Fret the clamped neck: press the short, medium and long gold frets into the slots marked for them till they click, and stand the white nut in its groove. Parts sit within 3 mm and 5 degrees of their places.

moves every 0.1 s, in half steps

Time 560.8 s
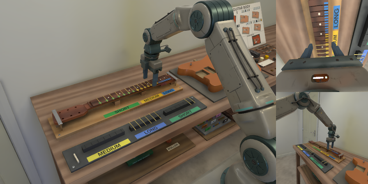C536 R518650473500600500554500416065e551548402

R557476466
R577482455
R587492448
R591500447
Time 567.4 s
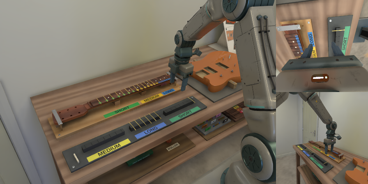C536 R552648459500600500553501416065e568533392

R582532455
R568540464
R544544476
R523542489
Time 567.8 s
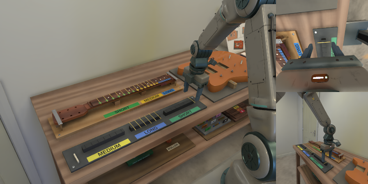C536 R566655451499600500553500415065e574532392

R507536496
R501524499
R500512500
hold
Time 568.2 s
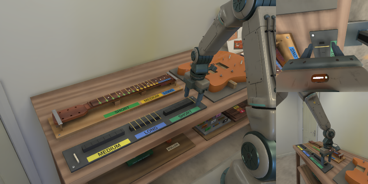C536 R567661450500600500553500415065e575534395

hold
R500500500500500500460
R500500500500500500460
R499500499500500500460
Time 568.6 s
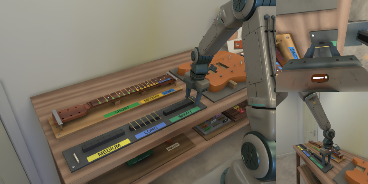C536 R567661450500600500553500415050e575534395

R499500499500500500490
R500498500500500500490
R500488500500500500490
R496474501
R484460510
